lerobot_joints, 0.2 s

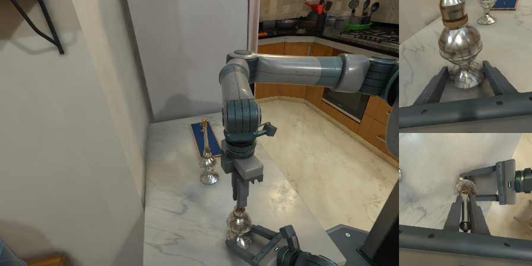R joints 98 30 -94 97 97 -89 68, 620 -132 180, 0 0 -100, 3 100 0, 17. L joints 35 16 -49 98 -120 49 -24, 620 -128 17, 29 -84 -46, -95 -32 0, 78. Torso joints 653. Base. Camera 823 232 667, -24 -81 -54, -94 34 -9
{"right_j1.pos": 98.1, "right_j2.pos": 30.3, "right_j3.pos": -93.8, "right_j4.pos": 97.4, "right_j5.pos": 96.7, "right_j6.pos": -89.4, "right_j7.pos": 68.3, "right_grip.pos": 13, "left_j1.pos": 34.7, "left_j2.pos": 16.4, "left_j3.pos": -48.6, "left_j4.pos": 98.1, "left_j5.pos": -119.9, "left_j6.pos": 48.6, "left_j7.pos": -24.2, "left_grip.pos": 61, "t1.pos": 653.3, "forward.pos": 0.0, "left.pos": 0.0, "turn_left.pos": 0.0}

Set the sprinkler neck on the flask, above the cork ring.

{"right_j1.pos": 99.0, "right_j2.pos": 30.3, "right_j3.pos": -94.9, "right_j4.pos": 97.2, "right_j5.pos": 97.4, "right_j6.pos": -88.6, "right_j7.pos": 101.0, "right_grip.pos": 0, "left_j1.pos": 34.8, "left_j2.pos": 16.4, "left_j3.pos": -48.6, "left_j4.pos": 98.3, "left_j5.pos": -120.1, "left_j6.pos": 48.7, "left_j7.pos": -24.1, "left_grip.pos": 53, "t1.pos": 652.3, "forward.pos": 0.0, "left.pos": -0.1, "turn_left.pos": 0.0}
